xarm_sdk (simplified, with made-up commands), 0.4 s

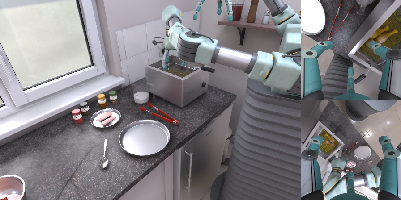R 382 34 1434, 0 0 -100, 0 100 0, 142, tips 0 -82 147, 71 41 147, -71 41 147. L 574 49 1190, 1 -1 -100, 77 -64 1, 99, tips 0 58 146, 50 -29 146, -50 -29 146. Camera 166 945 1613, 44 -71 -55, -87 -49 -6
right.set_servo_cartesian([382.2, 34.3, 1434.2, -179.9, -0.1, -180.0])
right.set_gripper_position(850)
right.move_thumb(0.0, -81.8, 146.7)
right.move_index(70.7, 40.8, 146.7)
right.move_middle(-70.7, 40.8, 146.7)
left.set_servo_cartesian([573.9, 49.0, 1189.5, 179.3, -0.1, 50.5])
left.set_gripper_position(594)
left.move_thumb(0.0, 57.6, 146.4)
left.move_index(49.9, -28.9, 146.4)
left.move_middle(-49.8, -28.8, 146.4)

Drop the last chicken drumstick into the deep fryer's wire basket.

right.set_servo_cartesian([382.0, 34.0, 1434.2, -179.9, -0.1, -180.0])
left.set_servo_cartesian([573.4, 69.4, 1191.2, 179.6, -0.2, 50.4])
left.set_gripper_position(597)
left.move_thumb(0.0, 57.8, 146.4)
left.move_index(50.0, -29.1, 146.4)
left.move_middle(-50.1, -29.1, 146.3)
